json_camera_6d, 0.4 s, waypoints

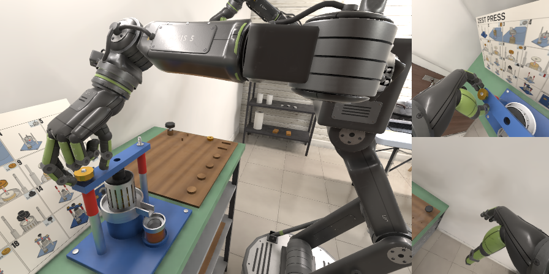R 50 -444 999, -4 91 41, -93 -18 32, 96, tips 15 -12 123, 21 106 124, 4 106 125, -13 107 122, -28 104 102. L -203 55 369, -2 92 40, 66 -28 70, 40, tips 15 -19 124, 23 -74 125, 6 -74 125, -10 -40 66, -21 -39 59. Base. Camera 416, 4 -91 -41
{"right": {"position": [0.050, -0.444, 0.999], "rotation": [-0.366, 0.369, -0.854, -0.930, -0.180, 0.321], "gripper": 0.096, "thumb": [0.015, -0.012, 0.123], "index": [0.021, 0.106, 0.124], "middle": [0.004, 0.106, 0.125], "ring": [-0.013, 0.107, 0.122], "little": [-0.028, 0.104, 0.102]}, "left": {"position": [-0.203, 0.055, 0.369], "rotation": [-0.751, -0.279, 0.599, 0.660, -0.285, 0.695], "gripper": 0.040, "thumb": [0.015, -0.019, 0.124], "index": [0.023, -0.074, 0.125], "middle": [0.006, -0.074, 0.125], "ring": [-0.010, -0.040, 0.066], "little": [-0.021, -0.039, 0.059]}, "base": [0.000, 0.000, 0.000]}

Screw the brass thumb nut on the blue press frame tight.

{"right": {"position": [0.051, -0.444, 0.999], "rotation": [-0.366, 0.368, -0.855, -0.930, -0.181, 0.321], "gripper": 0.096, "thumb": [0.015, -0.012, 0.123], "index": [0.021, 0.106, 0.124], "middle": [0.004, 0.106, 0.125], "ring": [-0.013, 0.107, 0.122], "little": [-0.028, 0.104, 0.102]}, "left": {"position": [-0.203, 0.055, 0.369], "rotation": [-0.749, -0.278, 0.601, 0.662, -0.285, 0.693], "gripper": 0.030, "thumb": [0.015, -0.024, 0.124], "index": [0.024, -0.069, 0.125], "middle": [0.006, -0.069, 0.125], "ring": [-0.010, -0.040, 0.066], "little": [-0.021, -0.039, 0.059]}, "base": [0.000, 0.000, 0.000]}
